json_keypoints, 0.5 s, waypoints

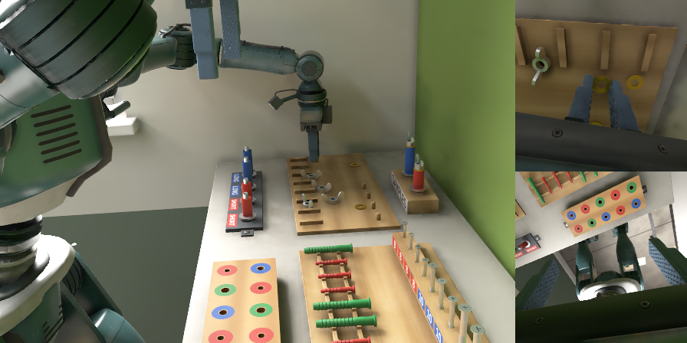R 349 -50 1229, 0 0 -100, 0 -100 0, 110. L 394 563 893, 1 0 -100, 0 100 0, 20. Base. Camera 512 -681 1333, -19 92 -36, 98 18 -7
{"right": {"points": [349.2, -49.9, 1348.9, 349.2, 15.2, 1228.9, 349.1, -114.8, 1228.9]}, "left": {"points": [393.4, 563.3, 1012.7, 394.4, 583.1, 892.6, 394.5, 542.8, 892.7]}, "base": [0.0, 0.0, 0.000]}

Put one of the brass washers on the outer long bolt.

{"right": {"points": [349.0, -50.0, 1349.0, 349.0, 15.1, 1229.0, 348.9, -114.9, 1228.9]}, "left": {"points": [329.0, 532.7, 1069.3, 329.1, 542.3, 949.2, 329.2, 522.3, 949.3]}}
